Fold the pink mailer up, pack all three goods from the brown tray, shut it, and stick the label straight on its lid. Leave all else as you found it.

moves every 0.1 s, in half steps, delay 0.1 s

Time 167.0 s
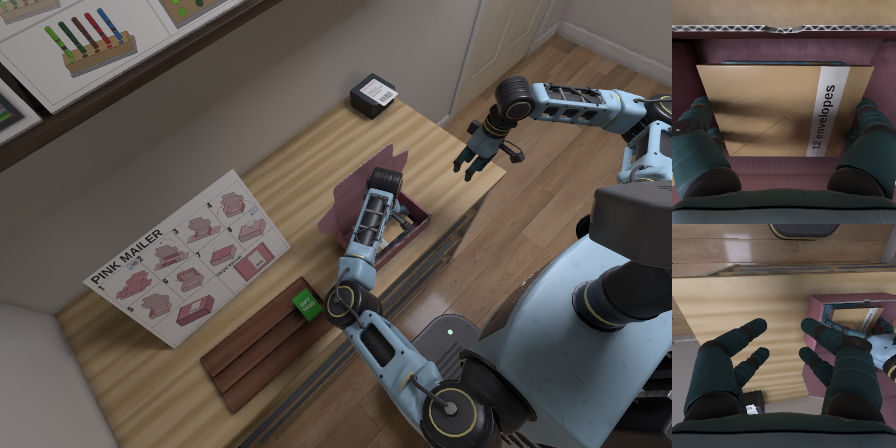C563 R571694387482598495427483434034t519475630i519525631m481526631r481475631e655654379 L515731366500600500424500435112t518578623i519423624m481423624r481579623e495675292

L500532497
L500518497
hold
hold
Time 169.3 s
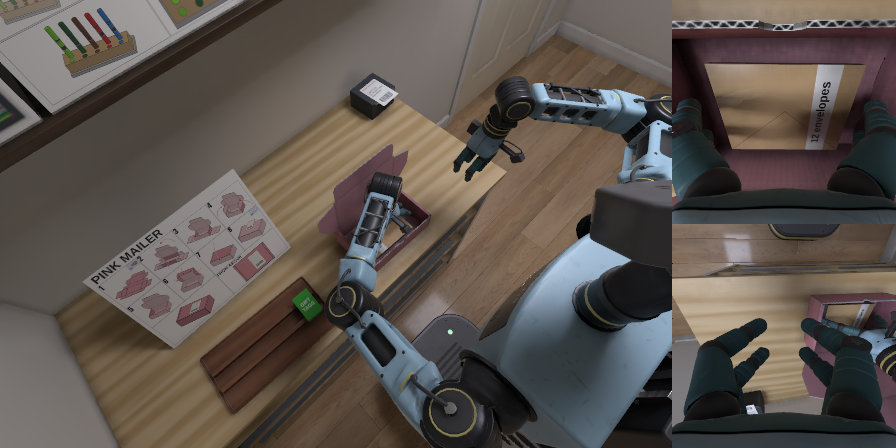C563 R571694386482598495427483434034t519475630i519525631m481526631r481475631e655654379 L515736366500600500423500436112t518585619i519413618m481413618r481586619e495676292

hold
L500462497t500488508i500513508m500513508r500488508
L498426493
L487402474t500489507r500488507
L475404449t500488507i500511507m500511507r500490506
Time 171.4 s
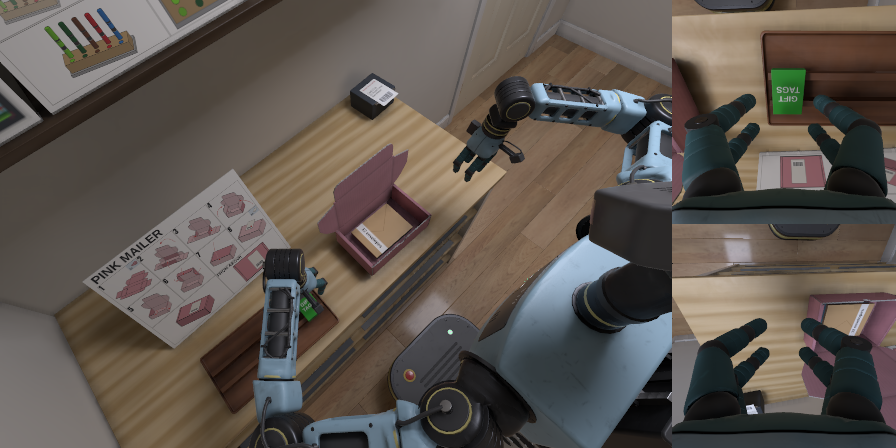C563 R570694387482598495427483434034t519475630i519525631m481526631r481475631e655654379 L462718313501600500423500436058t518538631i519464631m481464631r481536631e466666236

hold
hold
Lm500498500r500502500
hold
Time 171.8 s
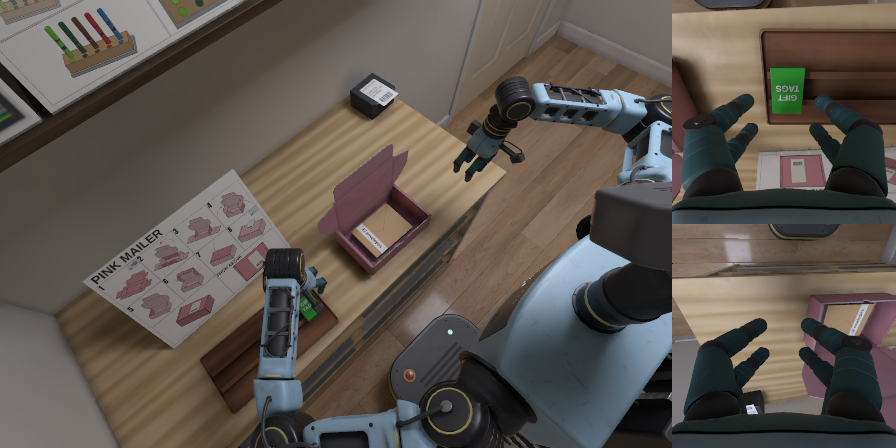C563 R571694386482598495427483434034t519475630i519525631m481526631r481475631e655654379 L462718313500600500423500436063t518540631i519461631m481461631r481539631e466666236

L501500498
hold
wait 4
L502538491
L500572484500498500500
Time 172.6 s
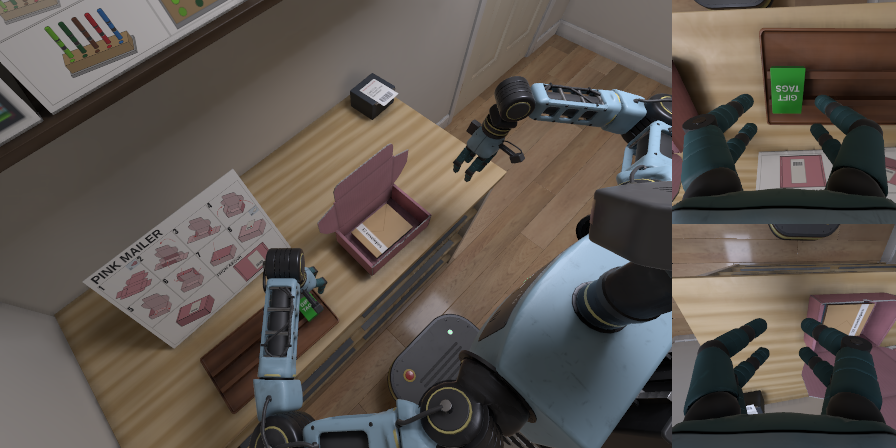C563 R571694386482598495427483434034t519475630i519525631m481526631r481475631e655654379 L462718313500600500423500436063t518540631i519460631m481460631r481540631e466666236

L498586483
L497570487
L501552493
L501540496
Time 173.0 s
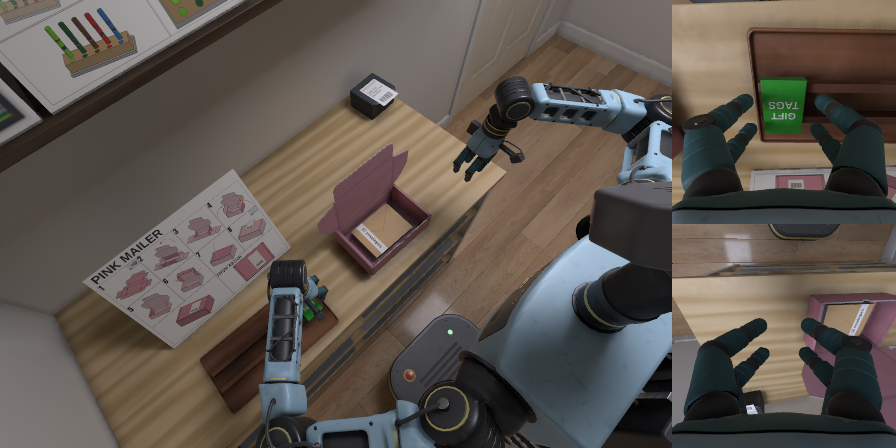C563 R571694386482598495427483434034t519475630i519525631m481526631r481475631e655654379 L461731311500600499423500436063t518540631i519460631m481460631r481540631e468669235

L503524497
hold
L501502498
hold
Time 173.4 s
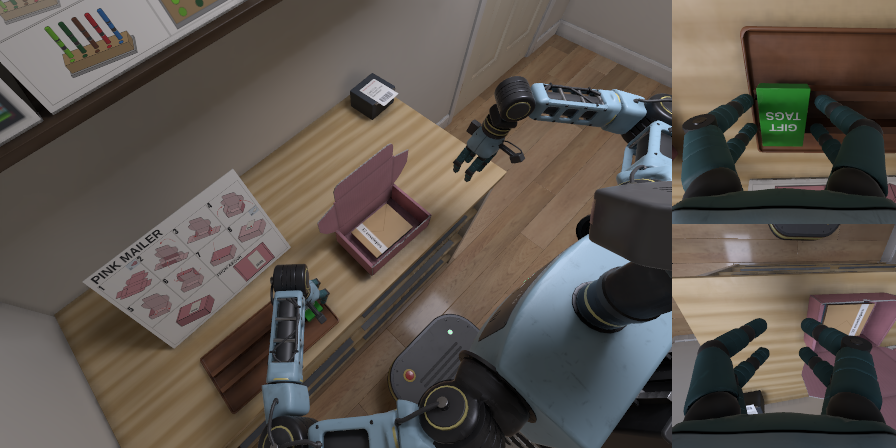C563 R571694386482598495427483434034t519475630i519525631m481526631r481475631e655654379 L461735310500600500423500436063t518540631i519460631m481460631r481540631e468671235

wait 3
Lt500494500i500506500m500506500r500494500
Lt500488500i500512500m500512500r500488500
Lt500488500i500512500m500512500r500488500
Lt500497500i500506500m500506500r500494500
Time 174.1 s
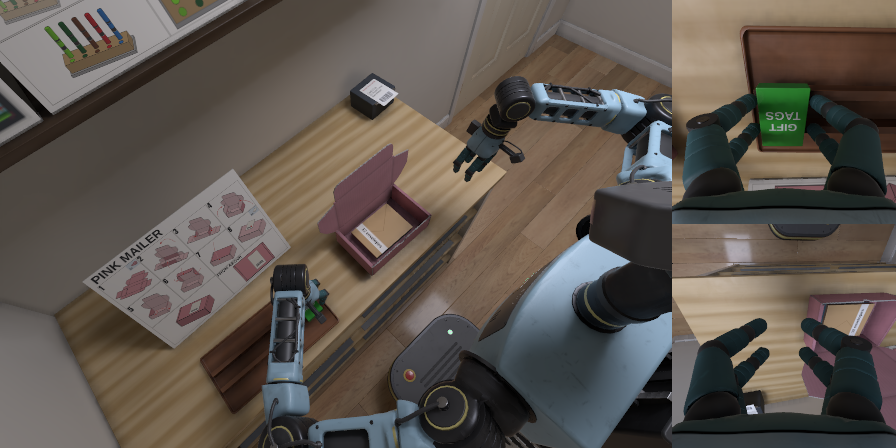C563 R571694386482598495427483434034t519475630i519525631m481526631r481475631e655654379 L461735310500600500423500436049t518532631i519467631m481467631r481533631e468671235

Lt500488497i500519495m500519495r500482495
Lt500479493i500533488m500533488r500468488
Lt500474491i500538484m500538484r500462484
Lt500476492r500464485
hold
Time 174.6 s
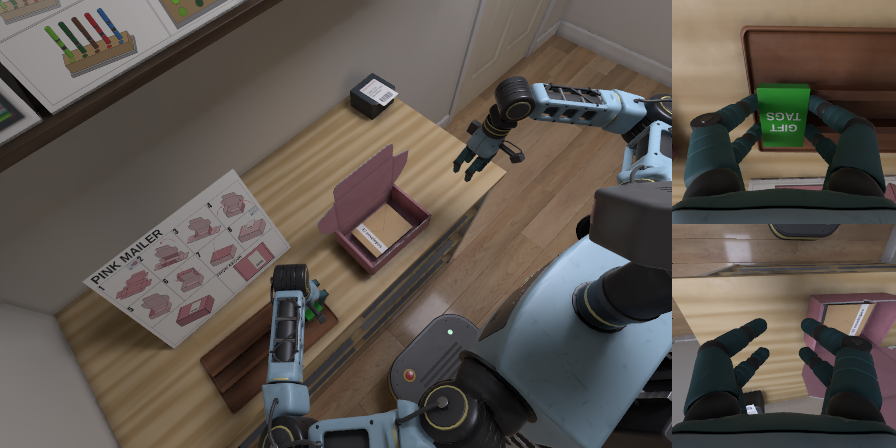C563 R571694386482598495427483434034t519475630i519525631m481526631r481475631e655654379 L461735310500600500423500436042t518529630i519470631m481470631r481529630e468671235

hold
L501498498
L501484498
L503466497
L510442488
L519426477
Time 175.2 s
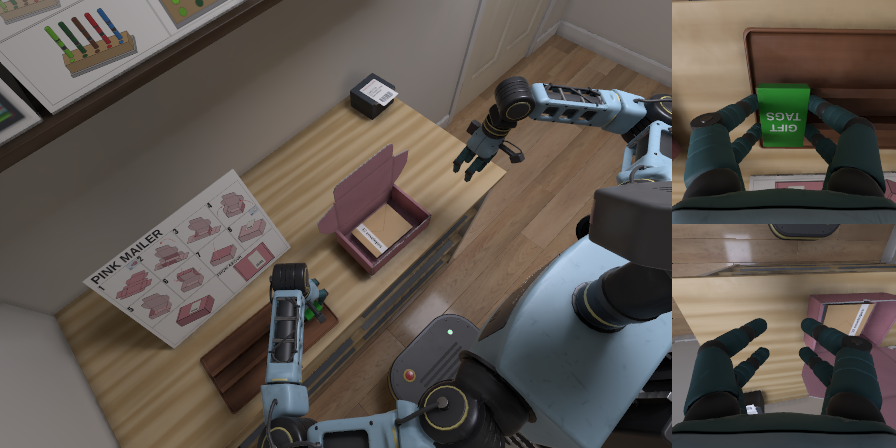C563 R571694386482598495427483434034t519475630i519525631m481526631r481475631e655654379 L461732310500600500423500436042t518529630i519470631m481470631r481529630e468670234

L526416467
L528416466
L521440474
hold
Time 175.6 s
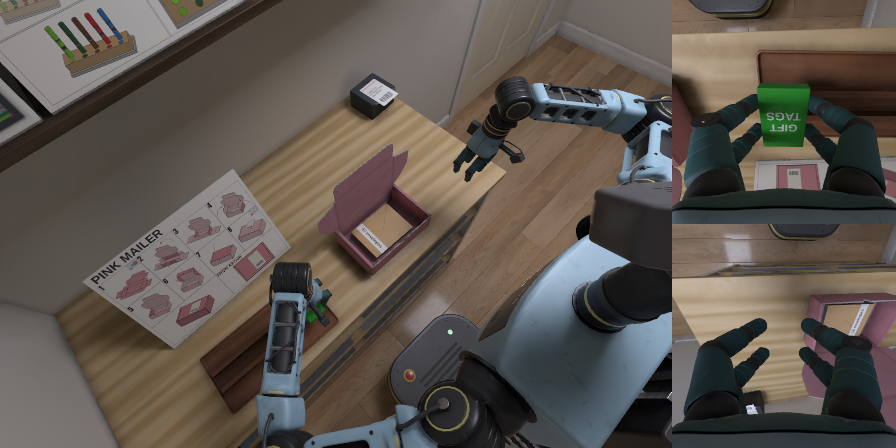C563 R571694386482598495427483434034t519475630i519525631m481526631r481475631e655654379 L465719306499600500423500436042t518529630i519470631m481470631r481529630e467665229

hold
hold
hold
hold
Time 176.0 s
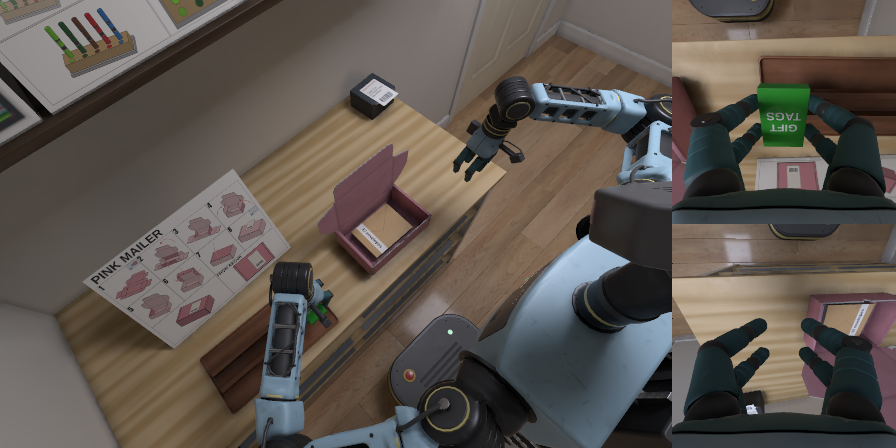C563 R571694386482598495427483434034t519475630i519525631m481526631r481475631e655654379 L466716305500600500423500436042t518529630i519470631m481470631r481529630e467664228

L521498535500498500500e494510539
L542498572
L562498602500498500500
L574498606
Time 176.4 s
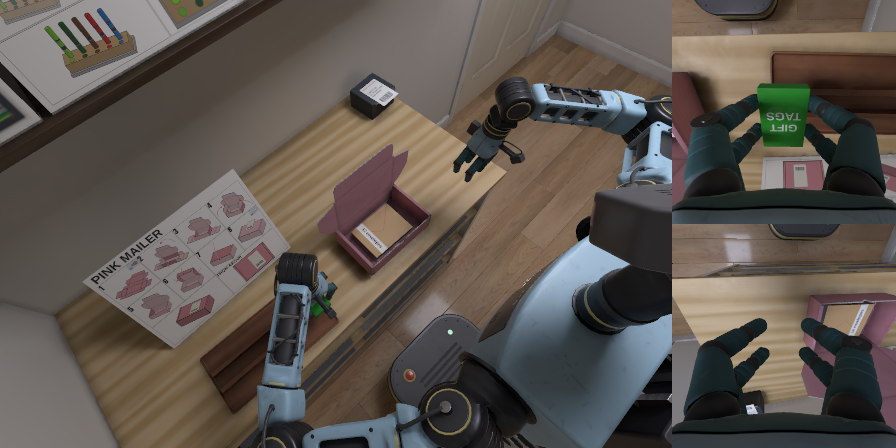C563 R571694386482598495427483434034t519475630i519525631m481526631r481475631e655654379 L470716311500600500424500435042t518529630i519470631m481470631r481529630e466665233

L582498599
L589500593
L592500590
L593500588
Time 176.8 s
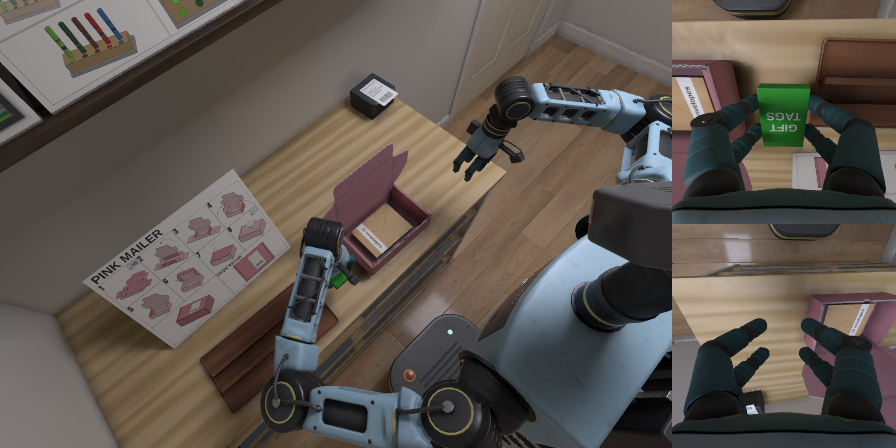C563 R571694386482598495427483434034t519475630i519525631m481526631r481475631e655654379 L483716328500600499424499435042t518529630i519470631m481470631r481529630e468671252

L592500590
L592500590
L592500590
L589502587
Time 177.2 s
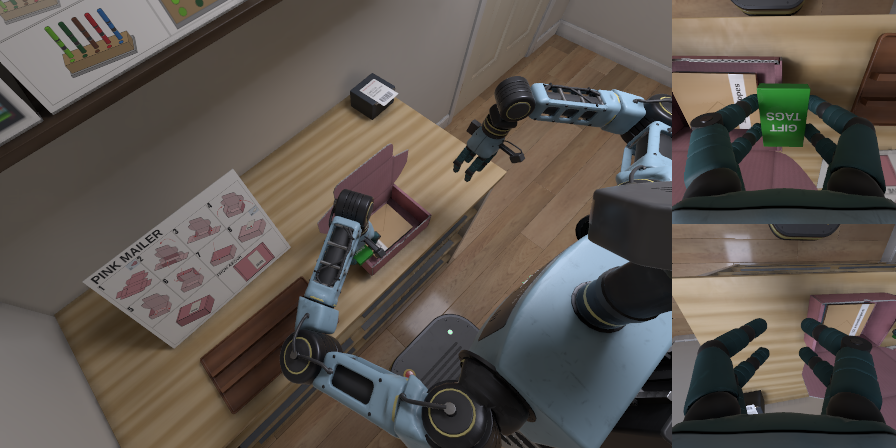C563 R571694387482598495427483434034t519475630i519525631m481526631r481475631e655654379 L498717344500600499424499435042t518529630i519470631m481470631r481529630e475673270

L578508581
L565512576
L554518570
L547518563
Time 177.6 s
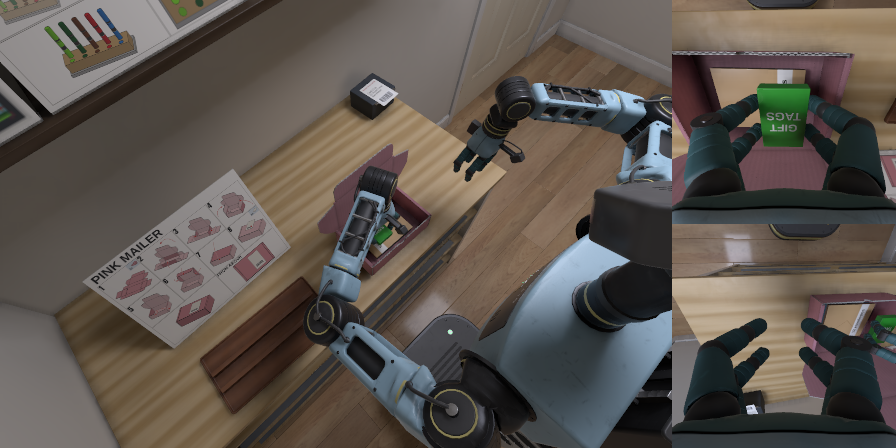C563 R571694387482598495427483434034t519475630i519525631m481526631r481475631e655654379 L511718358500600498424499435042t518529630i519470631m481470631r481529630e485673285

L529516547
L513512526
hold
hold
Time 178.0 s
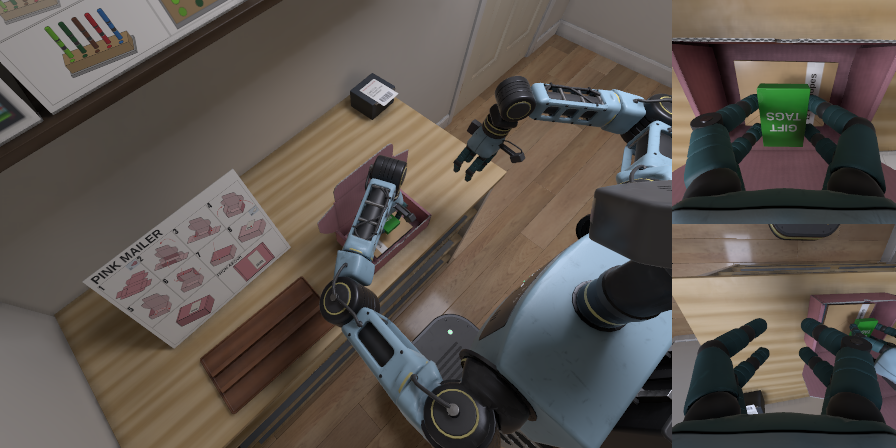C563 R571694387482598495427483434034t519475630i519525631m481526631r481475631e655654379 L516721366500600499424499435042t518529630i519470631m481470631r481529630e493672293

L497500497503500500500
hold
hold
hold
hold
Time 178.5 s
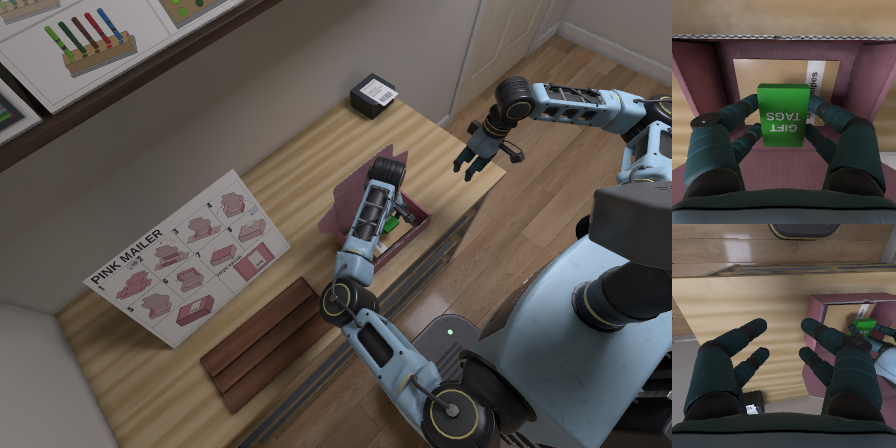C563 R571694387482598495427483434034t519475630i519525631m481526631r481475631e655654379 L516721366500600500424500435042t518529630i519470631m481470631r481529630e492672293

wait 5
L497520497
L495540496500502500500
L495556496
L497556497
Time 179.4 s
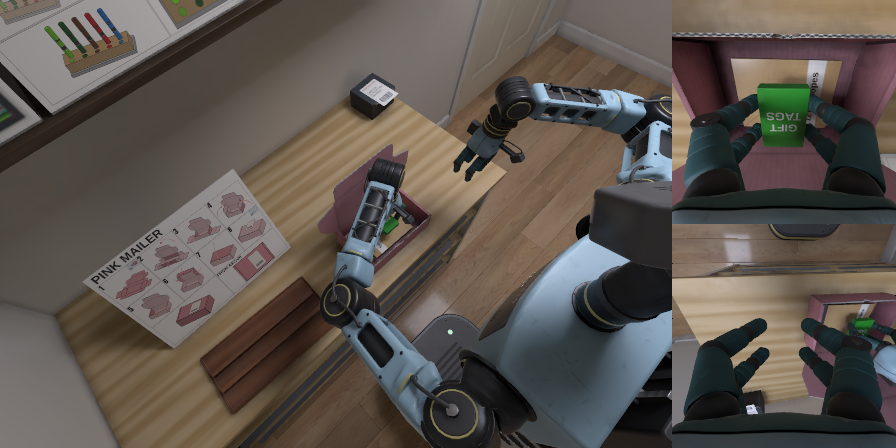C563 R571694386482598495427483434034t519475630i519525631m481526631r481475631e655654379 L516724366500600500424500435042t518529630i519470631m481470631r481529630e493673293

L500548497
L500536497
L500522497
Le502496501
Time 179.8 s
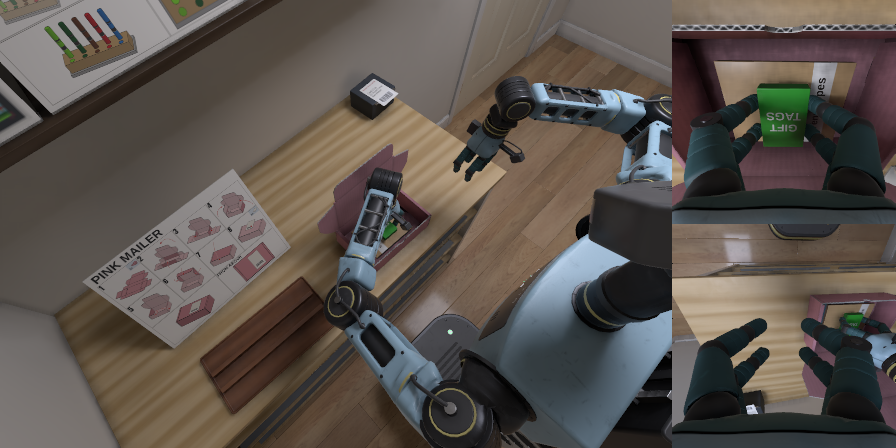C563 R571694387482598495427483434034t519475630i519525631m481526631r481475631e655654379 L515733366500600500424500435042t518529630i519470631m481470631r481529630e494676292

hold
hold
hold
hold
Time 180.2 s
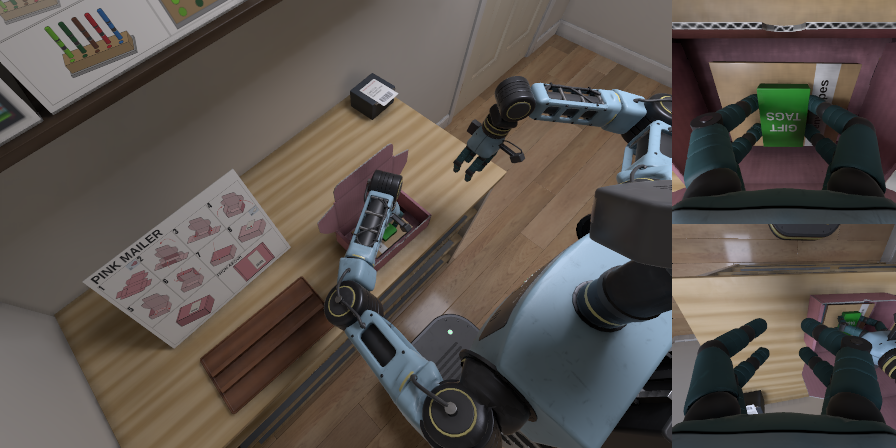C563 R571694387482598495427483434034t519475630i519525631m481526631r481475631e655654379 L515734366500600500424500435043t518529630i519470631m481470631r481529630e494675292

Lt500488497i500520494m500520494r500481495
Lt500499500i500499500m500499500r500499500
Lt500502500i500498500m500498500r500502500
Lt500504500i500496500m500496500r500504500
Lt500508500i500494500m500494500r500508500
Lt500509501i500493500m500493500r500509500
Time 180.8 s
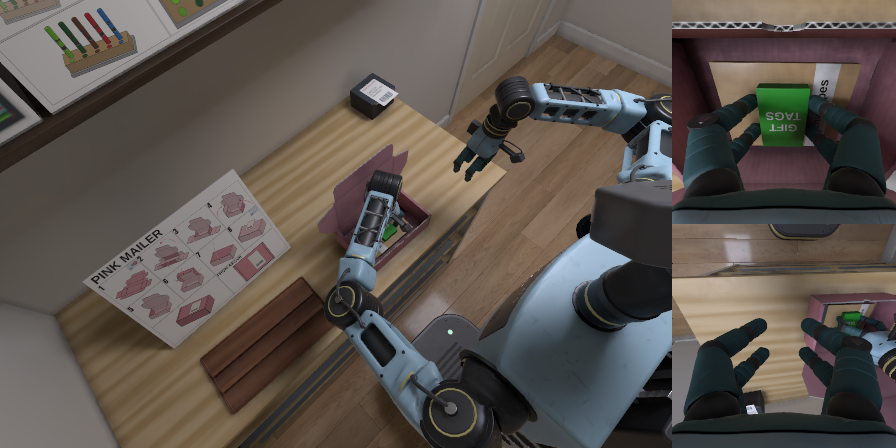C563 R571694387482598495427483434034t519475630i519525631m481526631r481475631e655654379 L515734366500600500424500435050t518532630i519466631m481466631r481532631e494675292

Lt500506501i500496500m500496500r500506500
hold
hold
Lt500499500
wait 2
L500492497
L500478497
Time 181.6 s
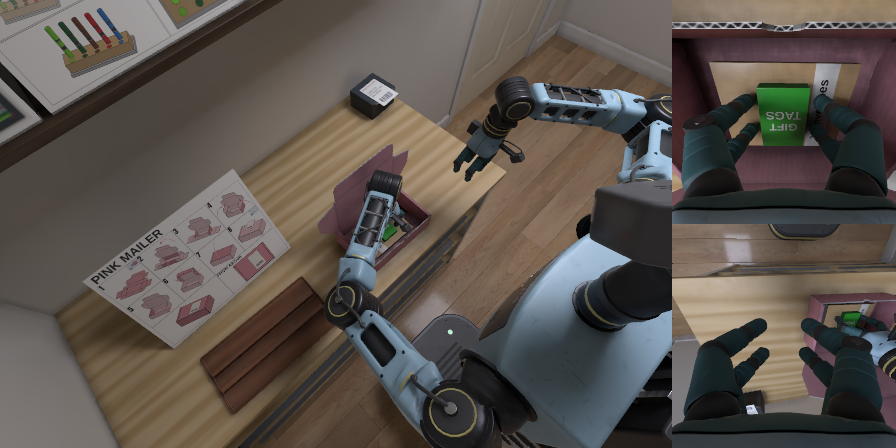C563 R571694386482598495427483434034t519475630i519525631m481526631r481475631e655654379 L515734366500600500424500435061t518539631i519461631m481462631r481539631e494675292

L500472497
hold
hold
hold
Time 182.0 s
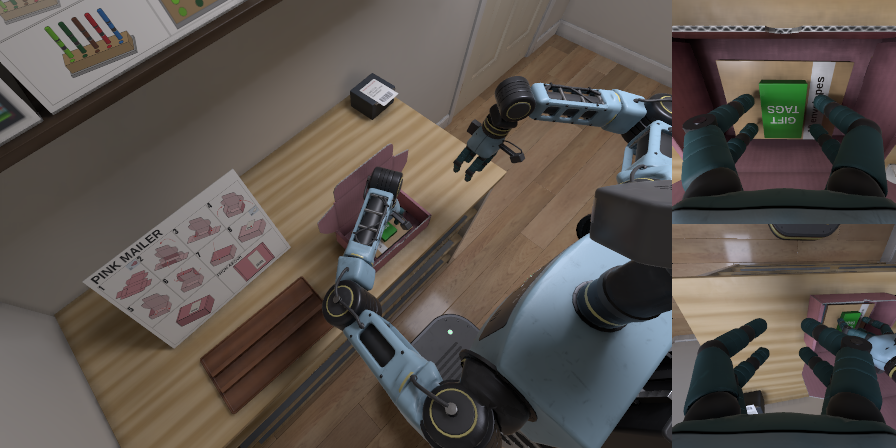C563 R571694386482598495427483434034t519475630i519525631m481526631r481475631e655654379 L515731366500600500424500435061t518538631i519461631m481462631r481539631e494674292

hold
Rt500504501i500495500m500495500r500505500 L498462496500502500500t500494500i500506500m500506500r500494500
L493428489502506501500t500488500i500512500m500512500r500487500
Rt499500500i500499500m500499500r500501500 L466408465507524503500t500488500i500512500m500512500
R495498496503496500500t500507498i500488497m500488497r500512497 L439410435512546507500t500488500i500512500m500512500r500488500
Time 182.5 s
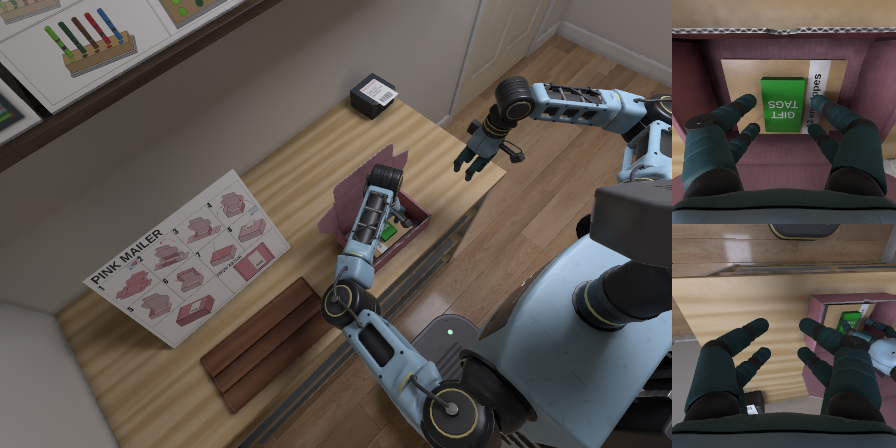C563 R571694387482598495427483434029t519478631i519523631m481523631r481477631e655654379 L515726366500600500423500436052t518533631i519466631m481466631r481534631e492673292

R473500501512472502500t500501500i500499500m500499500r500501500 L415416414518562509500t500497500i500504500m500504500r500496500
R445502507520446504500 L406420403520570511500t500489497i500516496m500516496r500484496
R425504514527424504500 L401420402518572512500t500498500i500503500m500503500r500498500
R418506516531416507500 L403420404517572511500t500489497i500516495m500516495r500485496
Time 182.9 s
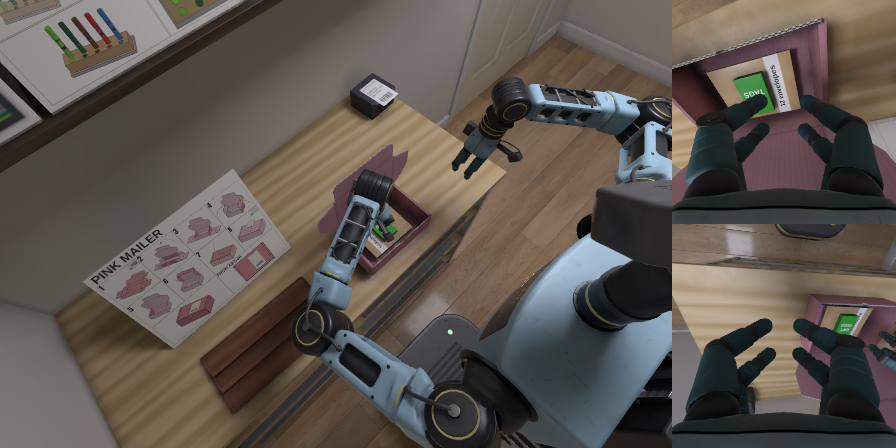C563 R567694387482598497436486424022t519480631i519518630m481519630r481482630e652657381 L503711355497599511408501461030t518523631i519477631m481477631r481523630e478670278

R418506516532414508500 L407422412517572511500t500502501i500498501m500498501r500503501
R421502518532414508500 L412426424517574508500t500502501r500503501
R431488524520412511500 L429436463513580503500i500493503m500493503r500506503
R442472533508412512500 L445446502511584496500r500503502
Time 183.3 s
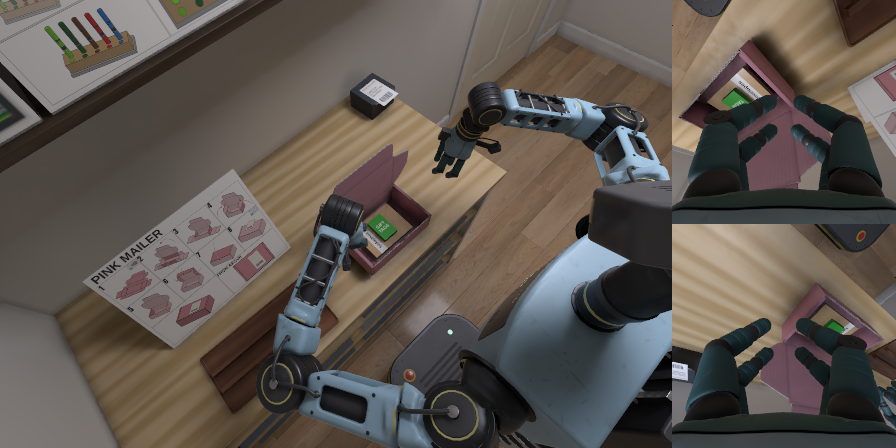C563 R555695390478598503474497404025t519479631i519520631m481520631r481480631e639663384 L489700342497598522400498497017t518517630i519485629m481485629r481516629e466664257

R450462542497410513500 L458454536508586491500i500498501m500498501r500501501
R454460545493410512500 L465458549509586489500
R454458545491412511500 L469460552508584491500
R452462541491418511500 L469466552508578491500
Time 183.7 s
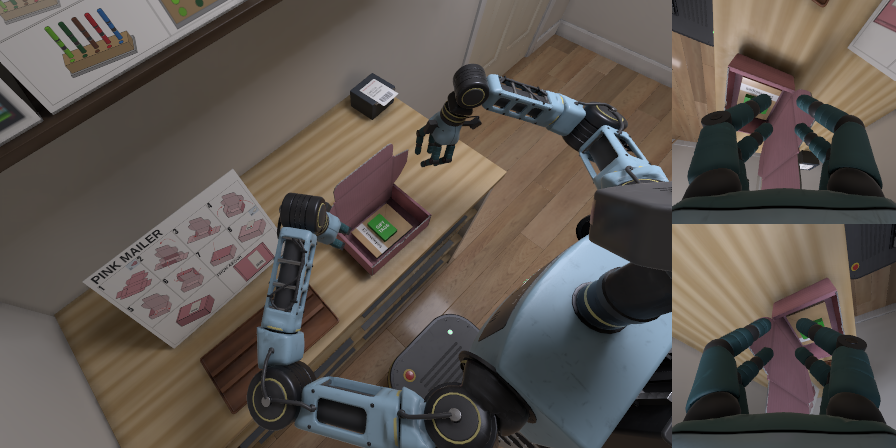C563 R544691397473596492531501405025t519479631i519520631m481521631r481480631e630664386 L480690343514596525413500549025t518521631i519479631m481479631r481521631e465660256

R445478536495442509500 L473482555505554494500
R442498528 L479500558
R455508518 L489508542
R475508508502498501500 L497508523503502503500
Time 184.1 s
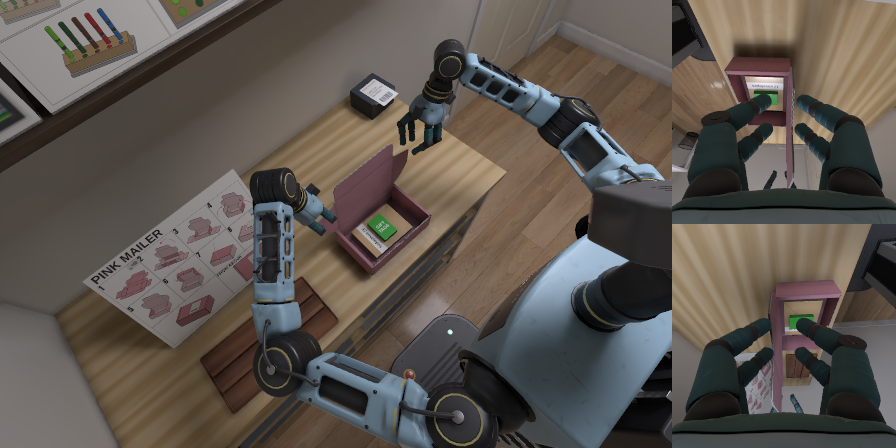C563 R535686403474594477564499423025t519479631i519520631m481521631r481480631e616661388 L475687353527594521435502576025t518521631i519479631m481479631r481521631e468657268

L501504506
hold
hold
hold
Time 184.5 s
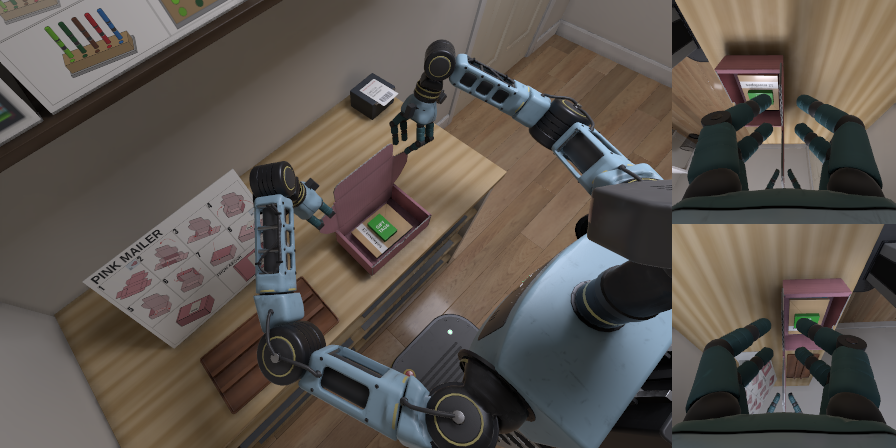C563 R532688404474594477565499424025t519479631i519520631m481521631r481480631e613661388 L474688356527594522436501577025t518521631i519479631m481479631r481521631e469657271

hold
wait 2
R500498497
R498498496
hold
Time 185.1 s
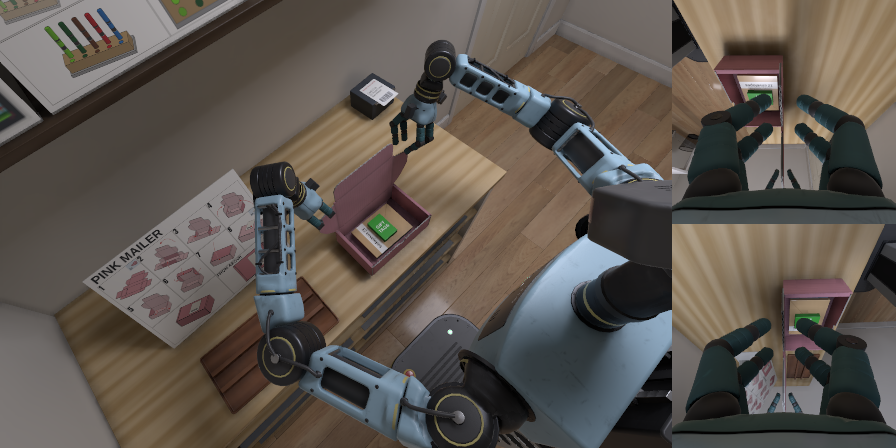C563 R532688404474594477564499424025t519479631i519520631m481521631r481480631e613661388 L474688356526594522436500577025t518521631i519479631m481479631r481521631e469657271

hold
hold
R495516491 L508516499
R490534484 L513534500500498500500
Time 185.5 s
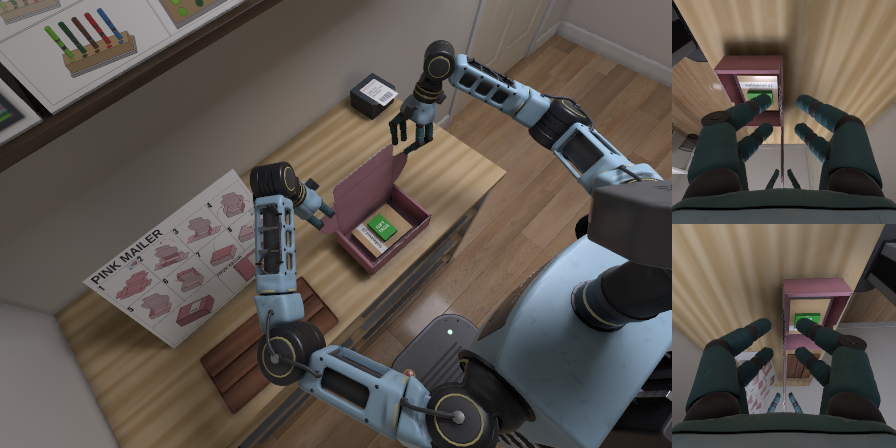C563 R532688404474594477564499424025t519479631i519520631m481521631r481480631e613661388 L474688356526594522436500577025t518521631i519479631m481479631r481521631e469657271

R487548482 L516548503
R487548484 L513548506e505514504
R490532490 L510534503
L506516502500500500500
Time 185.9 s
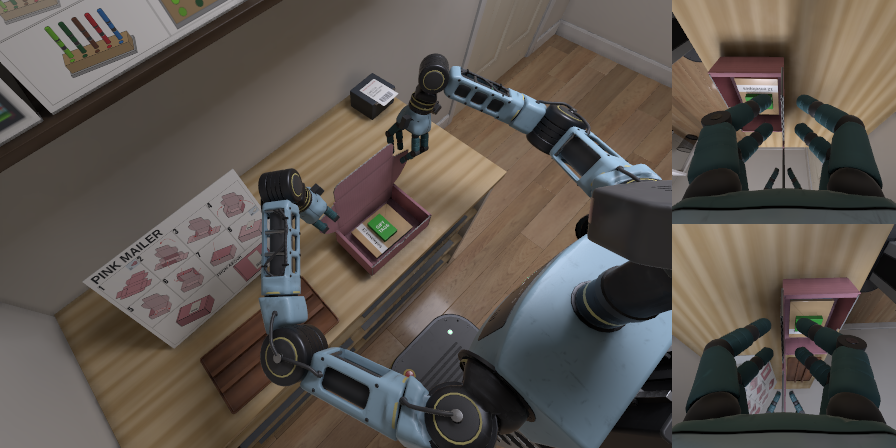C563 R529695402474594477565499424025t519479631i519520631m481521631r481480631e612664387 L477695357526594522435500576025t518521631i519479631m481479631r481521631e470660270

hold
hold
hold
Rt500505500i500495500m500496500r500504500 Lt500495500i500505500m500505500r500495500
hold
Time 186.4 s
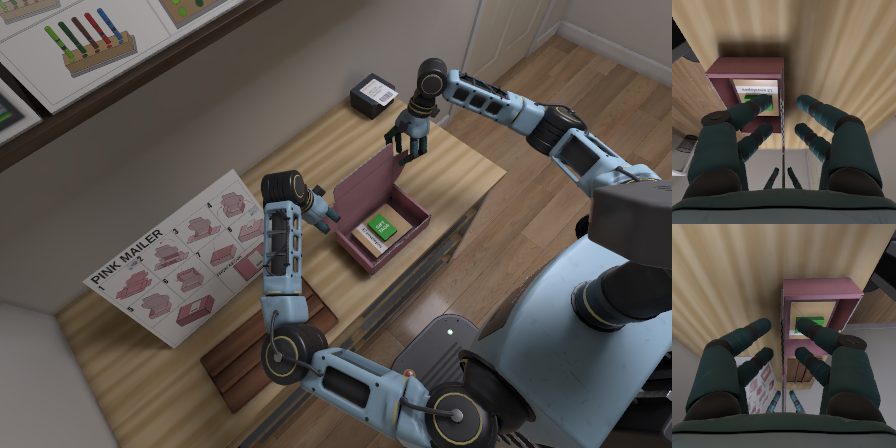C563 R529696402474594477564500424025t519479631i519520631m481521631r481480631e612665386 L477697357526594522435501576025t518521631i519479631m481479631r481521631e470660270

Rt500505500i500495500m500495500r500504500 Lt500495500i500505500m500505500r500495500
Rt500505500i500495500m500495500r500504500 Lt500495500i500505500m500505500r500495500
Rt500505500i500495500m500496500r500504500 Lt500495500i500505500m500505500r500495500
Rt500505500i500495500m500495500r500504500 Lt500495500i500505500m500505500r500495500
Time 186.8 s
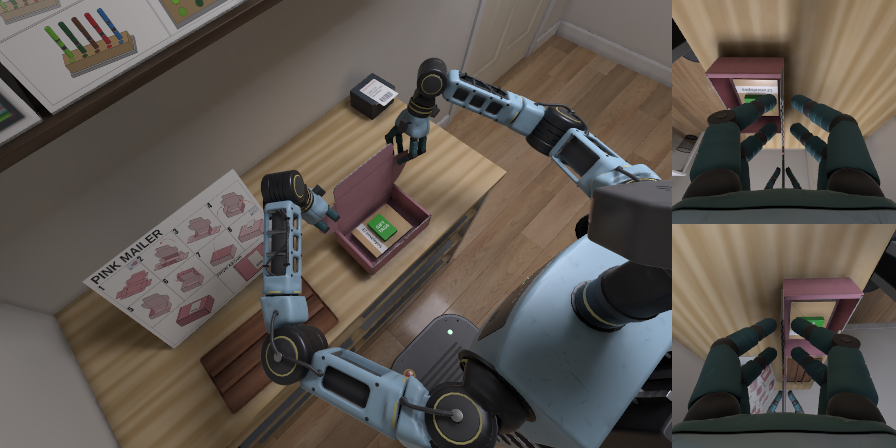C563 R529696402474594477564499424013t519486631i519514631m481515631r481484631e612665386 L477697358526594522435501576013t518514631i519485631m481485631r481515631e470660270

Rt500506500i500495500m500495500r500504500 Lt500495500i500505500m500505500r500495500
Rt500505500i500495500r500504500 Lt500495500i500505500m500505500r500495500
Rt500506500i500495500m500495500r500504500 Lt500495500i500505500m500505500r500495500
Rt500500499i500495500m500495500r500504500 Lt500495500i500506500m500506500r500495500
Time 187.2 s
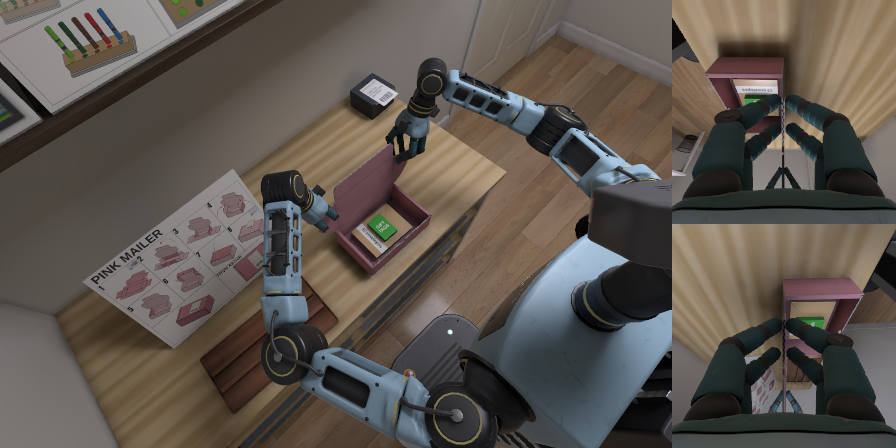C563 R529696402474594477564500424002t519491631i519510631m481511631r481488631e612665386 L477697358526594522435501576003t518509631i519490631m481490631r481510631e470660270

Rt500499499i500500499r500504500 Lt500497499i500505498m500505498r500495498
Ri500500499m500501500r500504500 Lt500493496i500512494m500512494r500489494
Rt500506498i500494497m500496498r500504498 Lt500489493i500519489m500519489r500482490
Rt500511496i500486494m500488494r500511494 Lt500488493i500519489r500482490
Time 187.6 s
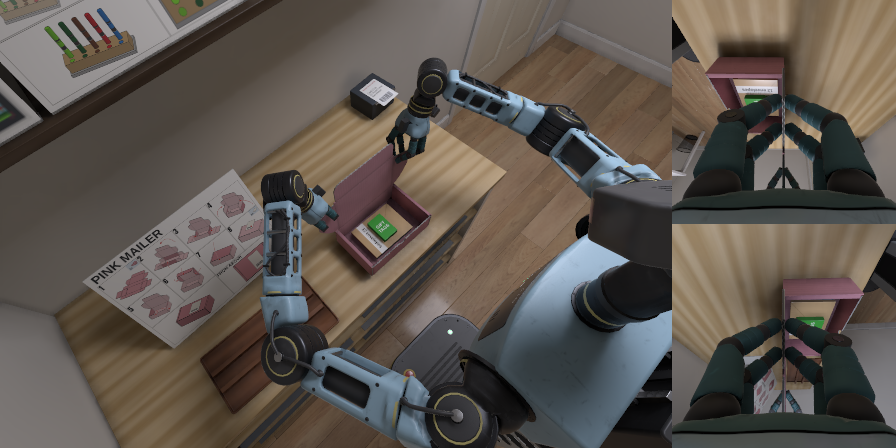C563 R529696402474594477564500424002t519491631i519509631m481508631r481491631e612665386 L477696357526594522435501576000t518507631i519492632m481492632r481507631e470660270

Rt500514494i500480490m500481490r500517490 Lt500489494i500518490
Rt500513494i500480490m500481490r500517491
R503498497 L501498496
R504498495500504500500 L502498494500494500500
R505498494500512500500 L505498494500486500500
R508498491500528500500 L508498491500472500500
